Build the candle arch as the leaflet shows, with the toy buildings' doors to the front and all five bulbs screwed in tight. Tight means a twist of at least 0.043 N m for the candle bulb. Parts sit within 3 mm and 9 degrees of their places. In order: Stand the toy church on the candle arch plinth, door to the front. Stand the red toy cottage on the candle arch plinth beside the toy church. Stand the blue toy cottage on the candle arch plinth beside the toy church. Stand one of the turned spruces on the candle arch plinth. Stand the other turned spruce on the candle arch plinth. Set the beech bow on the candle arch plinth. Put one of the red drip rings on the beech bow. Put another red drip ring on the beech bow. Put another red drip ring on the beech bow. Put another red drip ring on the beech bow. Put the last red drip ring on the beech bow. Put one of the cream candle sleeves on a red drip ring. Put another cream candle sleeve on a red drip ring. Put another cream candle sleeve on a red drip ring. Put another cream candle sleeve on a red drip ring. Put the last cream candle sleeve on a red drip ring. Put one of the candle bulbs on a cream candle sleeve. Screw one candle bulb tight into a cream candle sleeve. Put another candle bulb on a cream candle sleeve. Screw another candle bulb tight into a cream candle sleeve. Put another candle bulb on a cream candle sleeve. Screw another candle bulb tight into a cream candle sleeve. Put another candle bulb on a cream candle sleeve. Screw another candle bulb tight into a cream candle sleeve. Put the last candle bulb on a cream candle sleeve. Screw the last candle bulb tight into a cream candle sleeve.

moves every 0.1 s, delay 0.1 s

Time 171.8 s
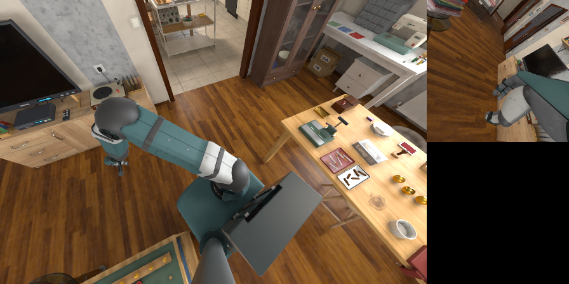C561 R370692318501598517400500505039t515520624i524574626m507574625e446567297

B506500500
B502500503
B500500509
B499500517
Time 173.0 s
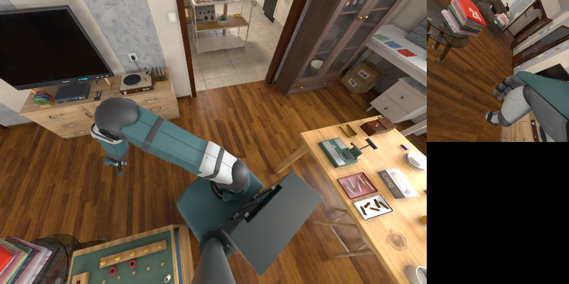C561 R369692317501598517400500505039t515520624i524574626m507574625e446567297

B500500578
R500500499 B500500581
B500500584
B500500586
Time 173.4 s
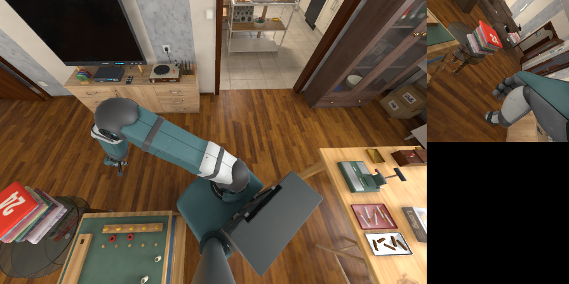C561 R369692317501598517400500505039t515520624i524574626m507574625e446567297

B500500588
B500500588
B500500588
B500500587
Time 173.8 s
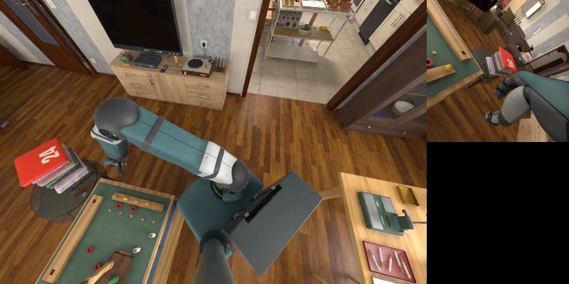C561 R369692317501598517400500505039t515520624i524574626m507574625e446567297

B500500586
B500500583
B500500580
B500500576
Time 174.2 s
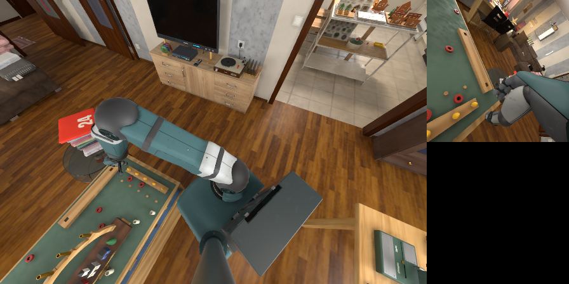C561 R369692317501598517400500505039t515520624i524574626m507574625e446567297

B500500571
B500500566
B500500559
R500500501 B500500553
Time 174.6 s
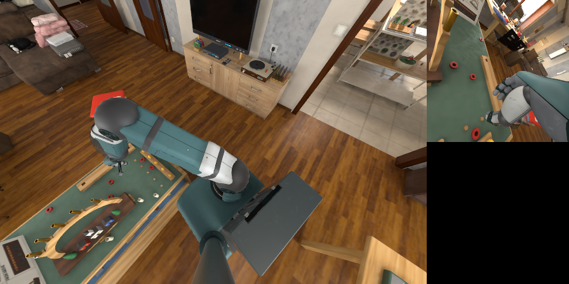C561 R369692317501598517400500505039t515520624i524574626m507574625e446567297

B500500546
B500500538
B500500530
B500500522
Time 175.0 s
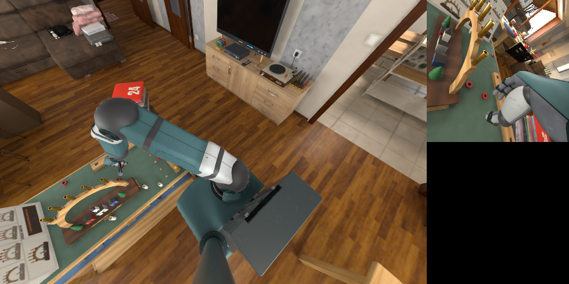C561 R369692317501598517400500505039t515520624i524574626m507574625e446567297

R501499501 B500500514
B500500506
R501500501
hold
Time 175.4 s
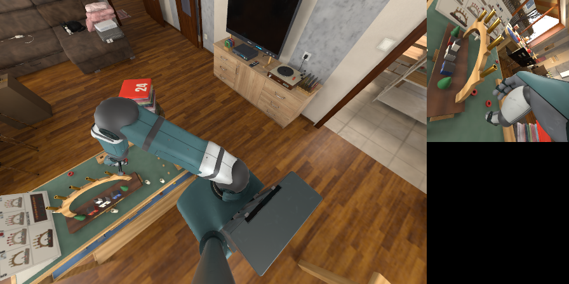C561 R369691318501598518400500505039t515520624i524574626m507574625e446567297

hold
hold
R490505499497503500500
R479511499494506500500
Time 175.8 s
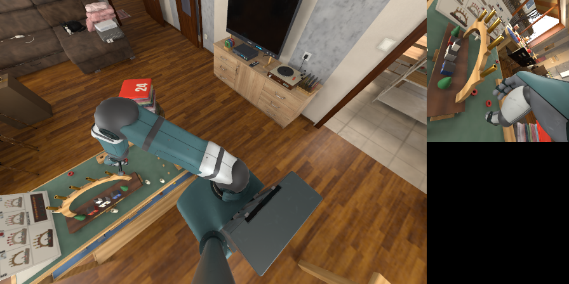C561 R369692318501599517400500505039t515520624i524574626m507574625e446567297

R470517498492509501500
R466519497491510502500
R468520497492509502500
R474520497494508502500
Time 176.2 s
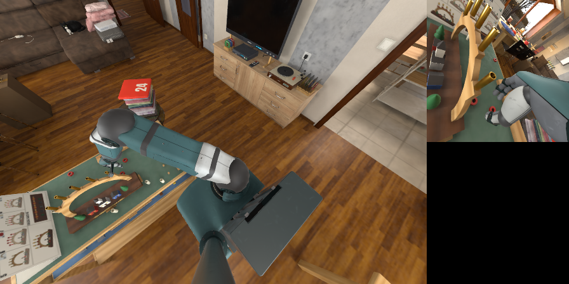C561 R357699316501600506402500518039t515520624i524574626m507574625e440576298

R483520498496505502500
R491521499498503501500
R496523499499501501500
R499525499
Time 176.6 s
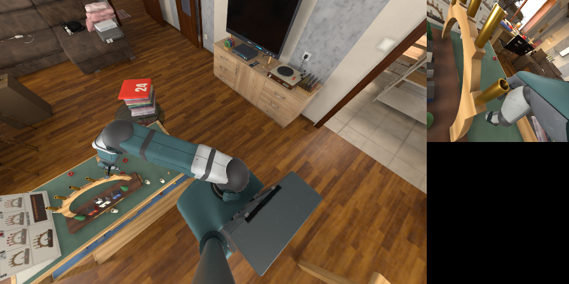C561 R350707316501600500403501524039t515520624i524574626m507574625e436587298

R500523500
R500518500
R500509500
hold
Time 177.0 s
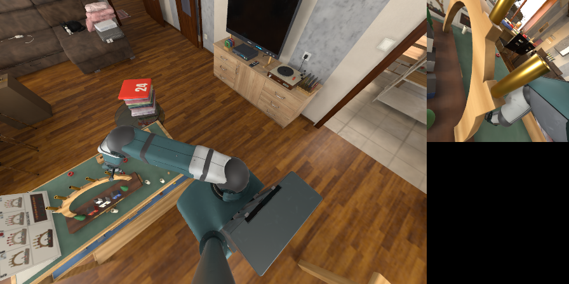C561 R350716315500600500403500524039t515520624i524574626m507574625e434595298

hold
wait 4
R499510502
R497520503500501499500
R495527503
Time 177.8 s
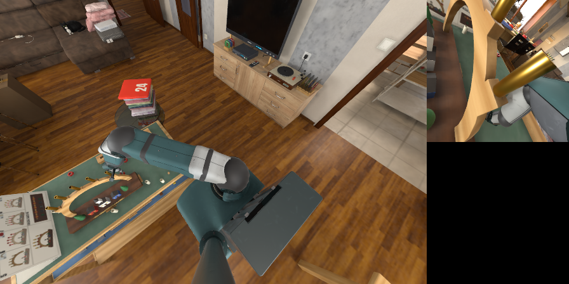C561 R350717316500600500403500524039t515520624i524574626m507574625e433597298

R494527502500500499500
R496526501500500499500
R497522500
R498517500
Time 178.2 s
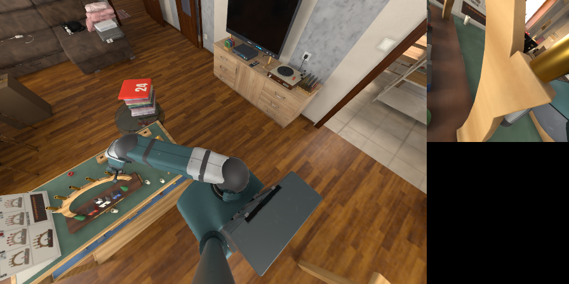C561 R348728316502600500403502525039t515520624i524574626m507574625e432608299

R500512500
hold
R500502501
hold
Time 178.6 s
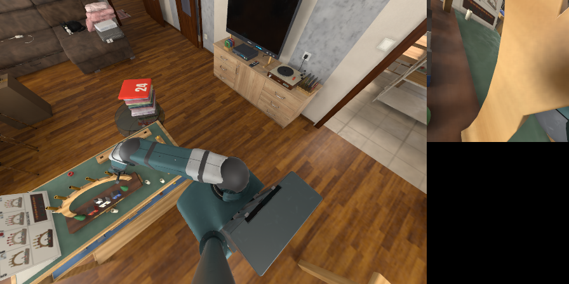C561 R348733316502600500403502525039t515520624i524574626m507574625e432614299

Ri499500500
R501501501t500505500i499495500m500495500
hold
Rt500505500i500495500m500495500
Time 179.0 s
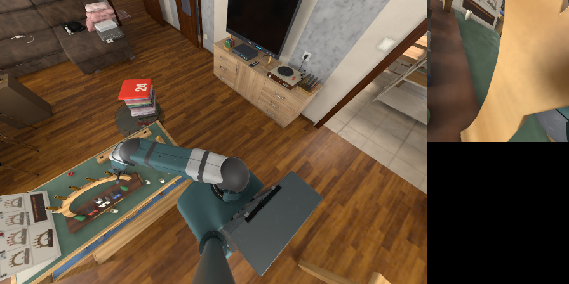C561 R348733317501600500403501525034t515522624i524572626m507571625e432614299

Rt500504500i500495500m500495500
Rt500504500i500495500m500495500
Rt500499500i500494500m500499500
R501502499t500502499i500498499m500499499
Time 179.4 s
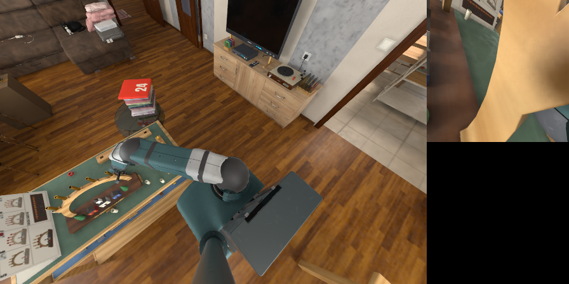C561 R347733317501600500403501525027t515525625i524568626m507566626e432614299

Rt501507499i500497499m499497499
Rt501512498i499496499m499495499
Rm500495499
Rt501511498i499494499m500494498
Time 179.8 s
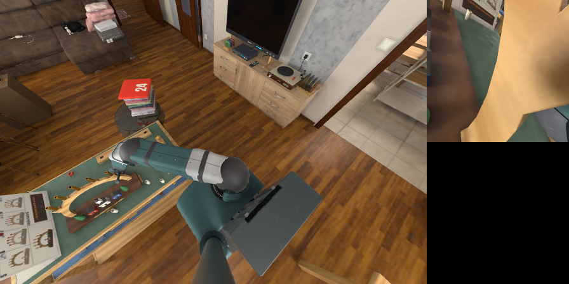C561 R348734316501600500403501525025t515527624i524567626m506566626e432614299

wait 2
R501489500t501511497
R501476500
R499461501
R500456500
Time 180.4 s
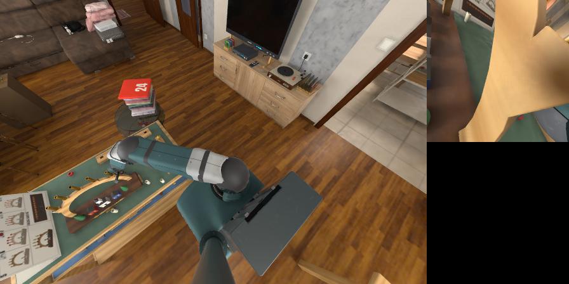C561 R348729316502600500403502525024t515527624i524567626m506565625e432609299

R500457501
R500462500
R499469499
R498473496
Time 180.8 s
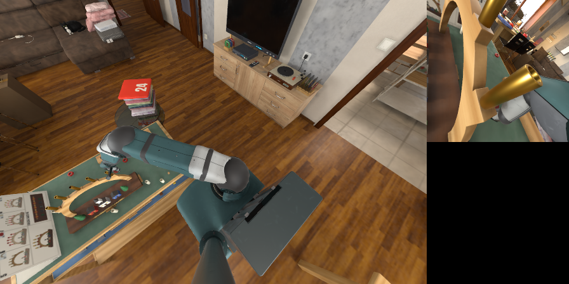C561 R348712317501600500403501525024t515527624i524567626m506565625e434595298

R497472492500499500500
R494466487500498500500
R492458483500497500500
R491453480500496499500
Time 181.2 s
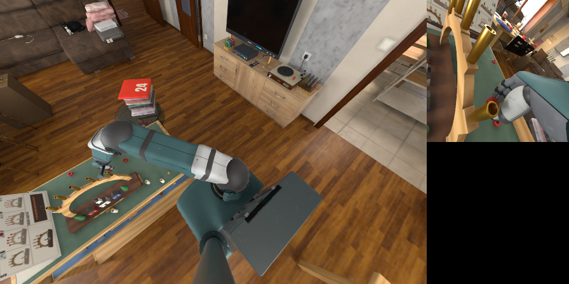C561 R346700314501600499403501523024t515527624i524567626m506565625e436585296

R491450479500496499500
R491452480500496500500
R492456480500497500500
R492462481500497500500
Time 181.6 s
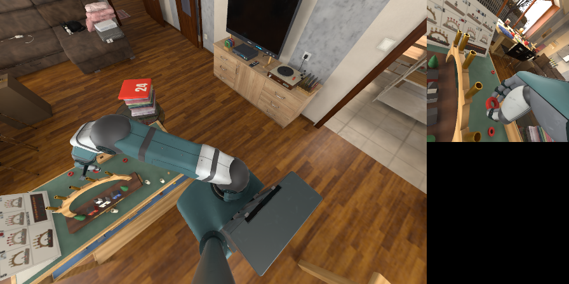C561 R343680306501600500402501518024t515527624i524567626m506565625e440574291

R492470481500497500500
R491478480500497500500
R489484475500496500500
R487487470500495500500t500510497
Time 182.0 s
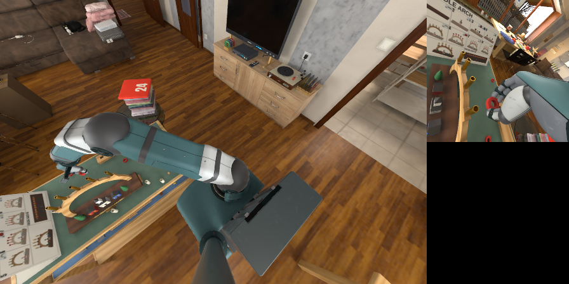C561 R339667298501600500401501514024t515527624i524567626m506565625e443569288

R486491469500495500500
R487494471500495500500
R491500477
R494506482499498500500
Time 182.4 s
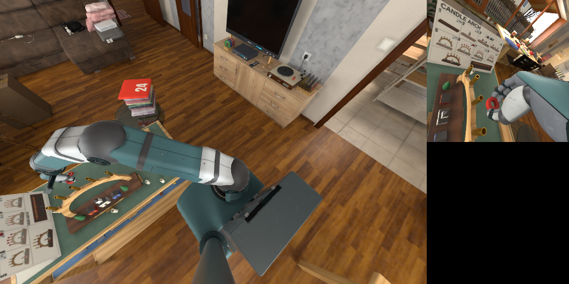C561 R334663286502600500400502507025t515526624i524567626m506565625e441571283

R496510490
R498511496500499500500
R500508499
hold
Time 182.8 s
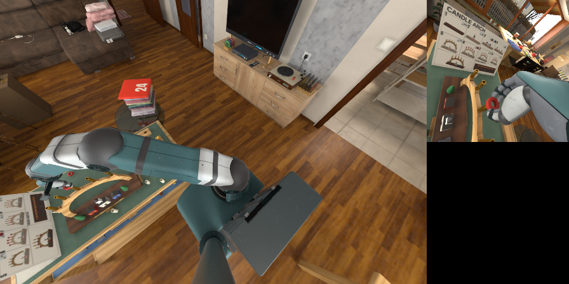C561 R332667282502600500400502505025t515526624i524567626m506565625e439574281

hold
hold
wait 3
R500501500
R500504500
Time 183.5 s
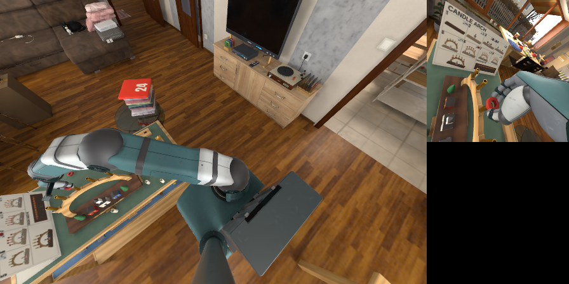C561 R332667281502600500400502504025t515526624i524567626m506565625e439574281

R500506500
R500506500
R501506500
R501506500
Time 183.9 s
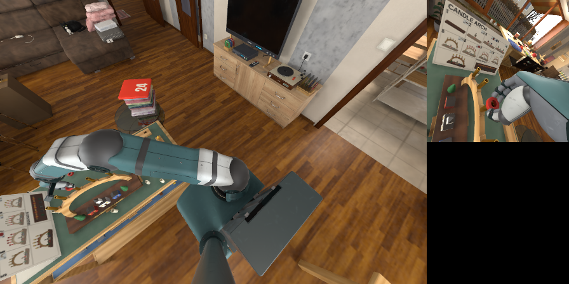C561 R332669281502600500400502504025t515526624i524567626m506565625e438575281

R500506500
R500505500
R500505500
R501506500
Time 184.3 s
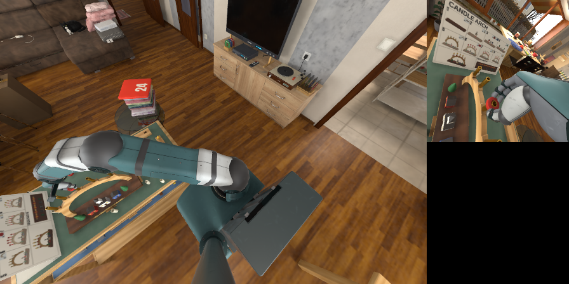C561 R332672281502600500400502504025t515526624i524567626m506565625e438577281

R500506501
R500506501
R500506500
R500506500
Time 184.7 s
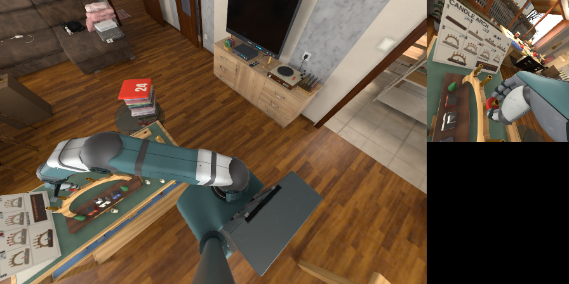C561 R332674281502600500400502504025t515526624i524567626m506565625e437578281

R500506500
R500505500
R501505500
R501506500
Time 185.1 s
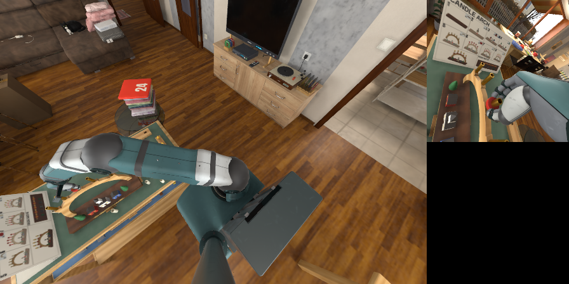C561 R332677281502600500400502504025t515526624i524567626m506565625e436579281

R500506500
R500506500
R500506500
R500506500
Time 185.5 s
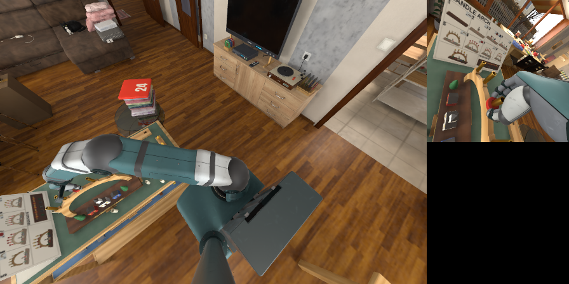C561 R332679281502600500400502504025t515526624i524567626m506565625e436581281

R500504500
hold
hold
hold
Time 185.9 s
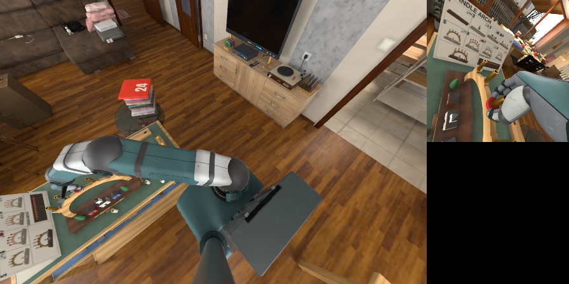C561 R332681281502600500400502504025t515526624i524567626m506565625e435582281

hold
hold
Rt500505499i499497499m500497499
Rt500499500i500499500m500499500
Rt500498500i500502500m500502500
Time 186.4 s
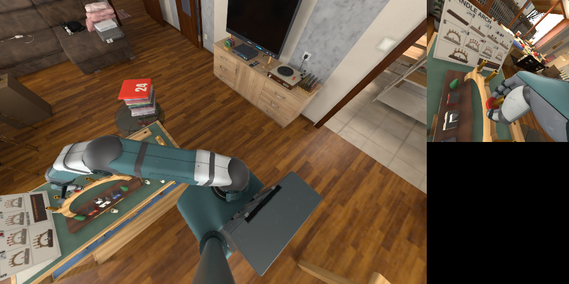C561 R332681281502600500400502504025t514526624i524567626m506565625e435582281

Rt500497500i500505500m500505500
Rt500495500i500507500m500508500
hold
Rt501499500i500502500m500503500
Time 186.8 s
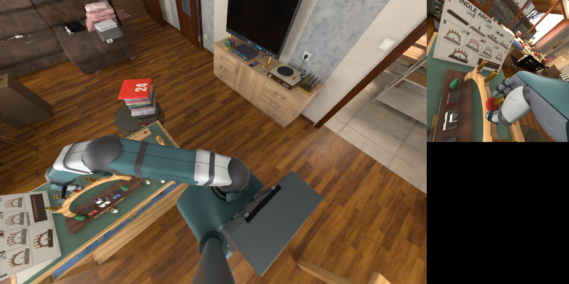C561 R332681281502600500400502504036t514521624i524572626m506572625e435582281

hold
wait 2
R500487501t500499501m500501500
R500473501
R500465500t500499500
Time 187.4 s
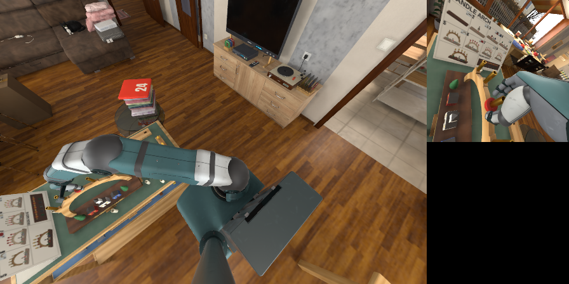C561 R332678281502600500400502504038t515520625i524573626m506574626e436581281

R502468500
R503475502
R507482506500501500500
R514488513500502500500
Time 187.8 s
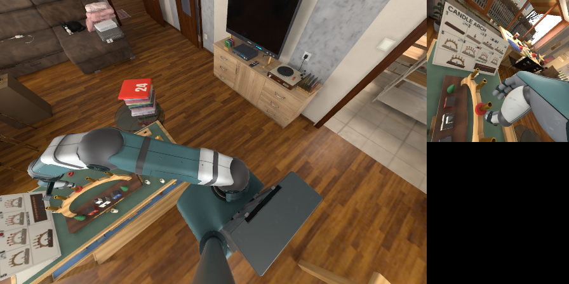C561 R333666282502600500400502505039t515520624i524573626m506574626e439574281

R522494520500503500500
R531500527500504500500
R536505532500506500500
R535508531500506500500
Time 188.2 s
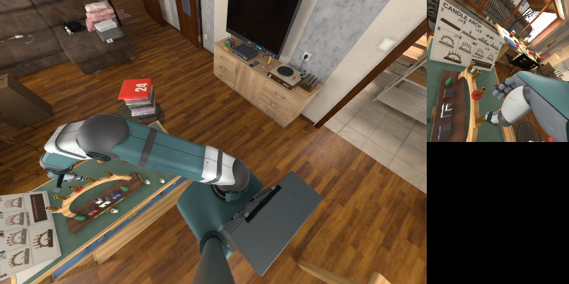C561 R343664290501600500400501510039t515520624i524573626m506574626e445565284

R533512529500506499500
R533518530500506499500
R535524532500506500500
R537529534500507500500
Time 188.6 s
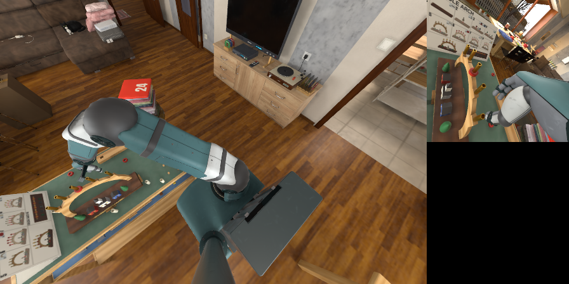C561 R357670303501600500402501518039t515520624i524573626m506574626e450559289

R537532534500507500500
R537534534500508499500
R537534533500508499500
R538535533500508500500
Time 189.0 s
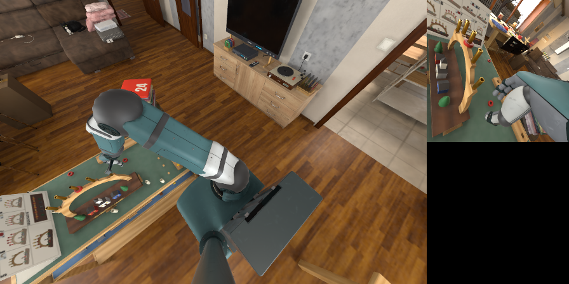C561 R372683316501600499404501529039t515520624i524573626m506574626e451560295

R537535533501508500500
R537535534500508500500
R537535534500509500500
R538535534500509500500
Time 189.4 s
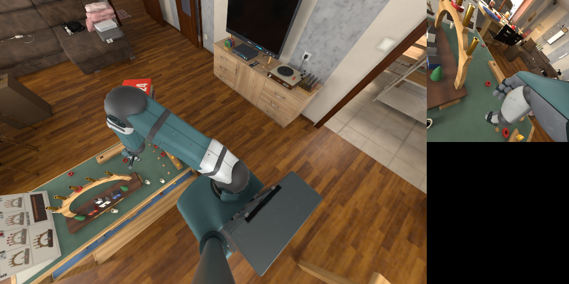C561 R387698329501600499408501540039t515520624i524573626m506574626e450565304

R537534533500509500500
R536533532500509500500
R533531530500509500500
R529526526501508500500
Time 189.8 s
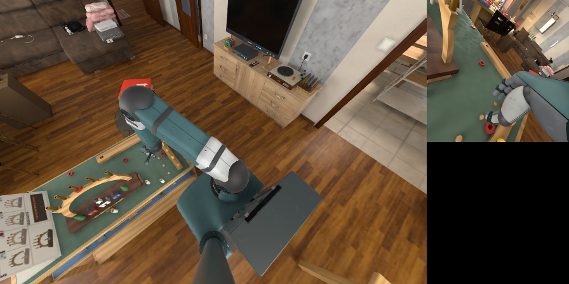C561 R401712341500600499415501552039t515520624i524573626m506574626e450573315

R524522522501506500500
R519517517501505500500
R513512512500504500500
R507506507
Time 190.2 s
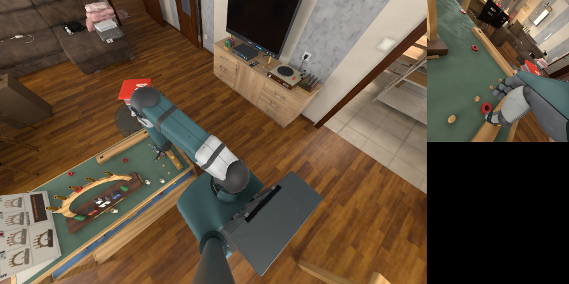C561 R410720349500600500419500559039t515520624i524573626m506574626e451581324

hold
R502500501
hold
hold
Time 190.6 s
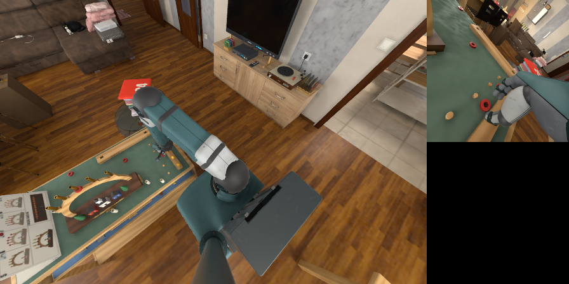C561 R412721350500600500420500560039t515520624i524573626m506574626e451582325

hold
hold
R497510502
R494520505
R494525506499500499500
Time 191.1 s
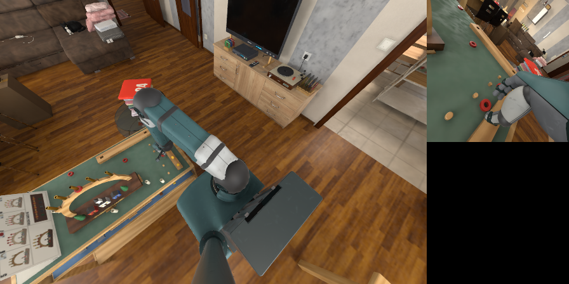C561 R411724351501600500420501560039t515520624i524573626m506574626e450583326

R495523505
R498519503
R500514501
R500508500
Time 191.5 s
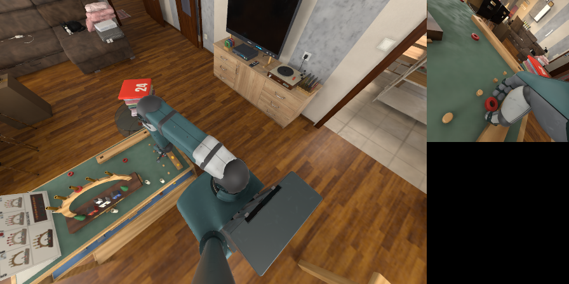C561 R409733352502600499420502560039t515520624i524573626m506574626e448593327

hold
Ri500501500
Ri500502500
Rt500505500i500495500m500495500
hold
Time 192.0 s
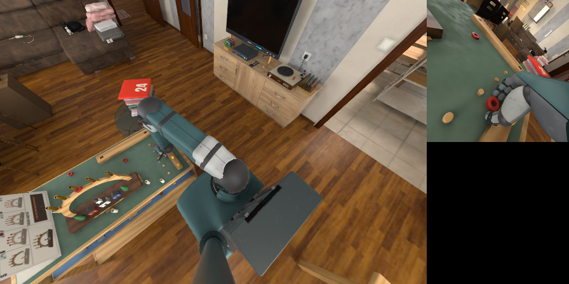C561 R409734352501600499420501560038t515520624i523573625m506574625e448594328

Rt500505500m500495500
Rt500504500i500494500m500495500
Rt500504500i500494500m500495500
Rt500504500i500493500m500495500
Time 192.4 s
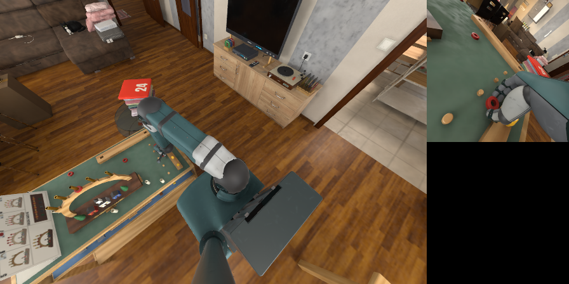C561 R409733353501600500420501560028t515526624i524569626m506567626e448594328

R502502499499500499500t500501499i500497499m500499499
Rt500505499i500496499m500498499
Rt501510498i499495498m500496498
Rt501511497i499494498
Rm500495498
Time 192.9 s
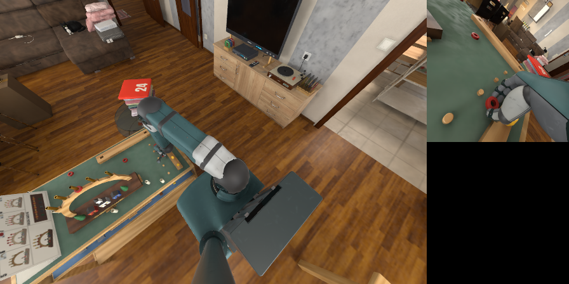C561 R409734352501600499420501560025t515527624i524568626m506566625e448594328

Rt501510498i499493499
hold
hold
R501502500
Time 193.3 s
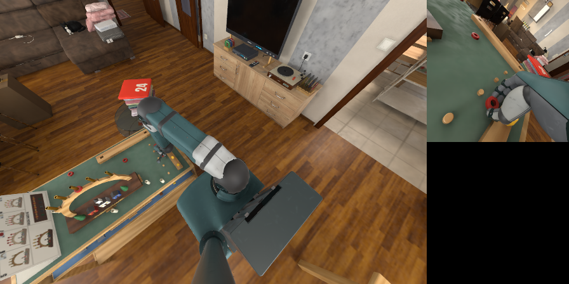C561 R409733352501600499420501560025t515527624i524568626m506566625e448594328

R501500500
R501491500
R500480500
R496473497500499500500
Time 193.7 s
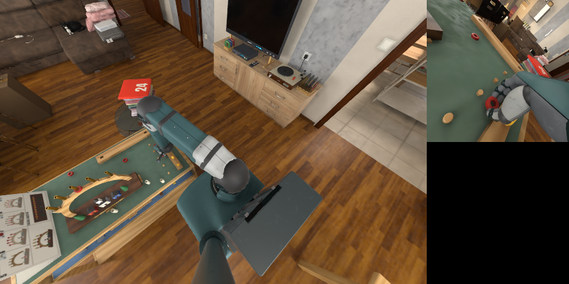C561 R409731352501600499420502560025t515527624i524567626m506565625e449593327

R491472492500497500500
R483471484500495500500
R475468477500493500500
R470466472500491500500
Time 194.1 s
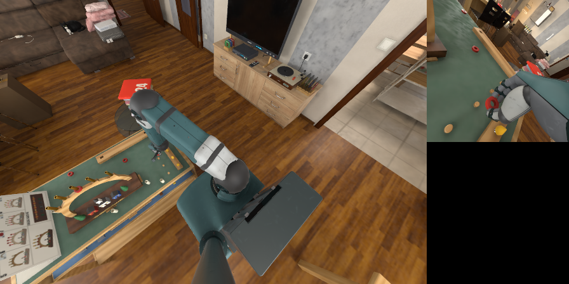C561 R404719348501600499417501556025t515527624i524567626m506565625e449583323

R467465470500491500500
R466465469499491500500
R466465468499491500500
R466465468500491500500
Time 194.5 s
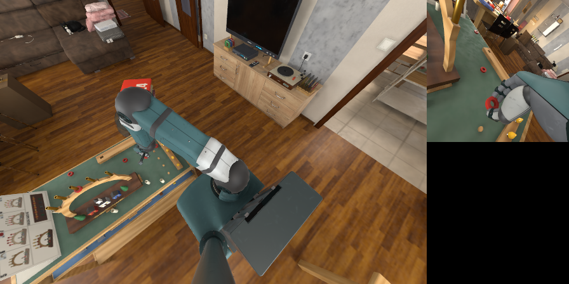C561 R391705336501600499411502545025t515527624i524567626m506565625e449572312

R466465468500491500500
R465465467499492500500
R466466467499492500500
R466466468500492500500
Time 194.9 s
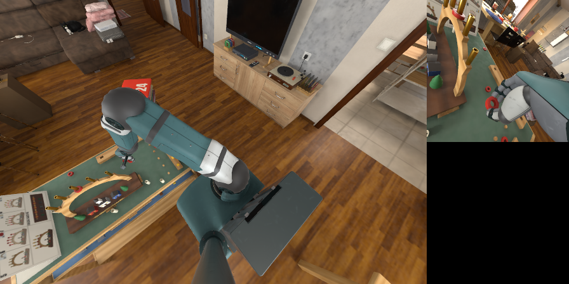C561 R377691324502600499406502534025t515527624i524567626m506565625e450564302

R465465468500492500500
R465466467500493500500
R465467467499493501500
R465469466500493501500
